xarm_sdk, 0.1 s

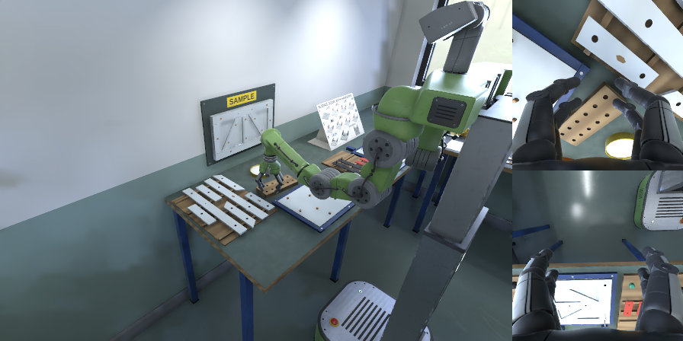R 150 -601 129, 0 0 -100, 0 100 0, 126, tips 18 -74 147, 18 74 147, -18 74 147, -18 -74 147. L 564 177 71, 0 0 -100, 82 57 0, 50, tips 18 33 147, 18 -33 147, -18 -33 147, -18 33 147. Base. Camera -185 959 809, 63 -59 -51, -68 -73 0
right.set_servo_cartesian([149.6, -601.5, 128.8, 179.9, -0.1, 180.0])
right.set_gripper_position(850)
right.move_thumb(18.4, -73.8, 146.7)
right.move_index(18.4, 73.7, 146.7)
right.move_middle(-18.4, 73.7, 146.7)
right.move_ring(-18.4, -73.7, 146.7)
left.set_servo_cartesian([563.7, 176.6, 70.5, -179.8, -0.1, 125.1])
left.set_gripper_position(334)
left.move_thumb(18.4, 32.7, 146.7)
left.move_index(18.4, -32.9, 146.7)
left.move_middle(-18.4, -33.0, 146.6)
left.move_ring(-18.4, 32.8, 146.6)
base.move(0.0, 0.0, 0.0)

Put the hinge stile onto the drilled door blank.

right.move_index(18.4, 73.6, 146.7)
left.set_servo_cartesian([581.8, 196.9, 71.6, -179.8, -0.2, 134.3])
left.move_thumb(18.4, 32.6, 146.9)
left.move_index(18.4, -33.1, 146.8)
left.move_middle(-18.4, -33.3, 146.5)
left.move_ring(-18.4, 32.5, 146.5)
base.move(0.1, 0.0, 0.0)
